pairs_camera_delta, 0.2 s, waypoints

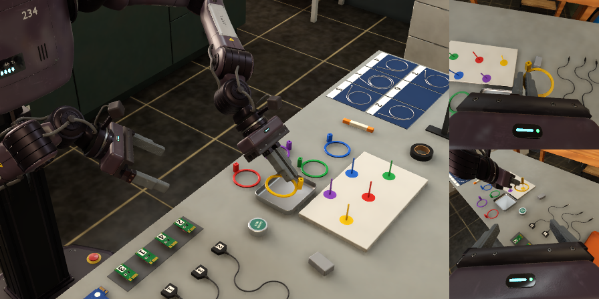R -130 36 1265, 82 37 43, 15 59 -79, 110. L 141 54 1362, 59 80 1, -62 47 -63, 5. Camera 1028, -1 -79 -62

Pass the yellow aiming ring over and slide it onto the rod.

R: position x=-3 y=+0 z=-1 rotation rx=+0.0 ry=-0.2 rz=+0.1 | L: position x=+11 y=+7 z=-3 rotation rx=+0.8 ry=-7.4 rz=-4.3 grip=-5
